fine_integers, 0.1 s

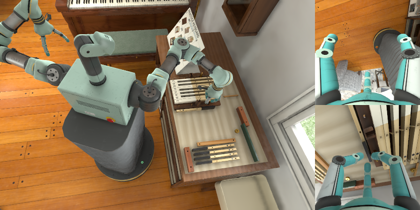R 299 -539 120, -1 0 -100, 91 -42 -1, 23, tips 0 -19 146, 17 10 145, -17 10 145. L 289 454 300, 0 0 -100, 64 -77 0, 142, tips 0 82 147, 71 -41 147, -71 -41 147. Base. Camera -339 -325 1082, 47 8 -88, 27 -96 5
29932,-53868,12037,-26446,-16815,63,2331,0,-1927,14570,1719,976,14522,-1723,1003,14549,28922,45383,30006,29496,10758,-63,14210,0,8199,14658,7108,-4101,14654,-7108,-4103,14654,0,0,0

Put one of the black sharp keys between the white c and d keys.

28790,-54080,11657,-28017,-14219,28,2663,0,-2225,14697,1895,1113,14651,-1925,1063,14678,28930,45407,29998,29503,10764,-61,14210,0,8202,14656,7111,-4103,14652,-7111,-4104,14652,2,1,2
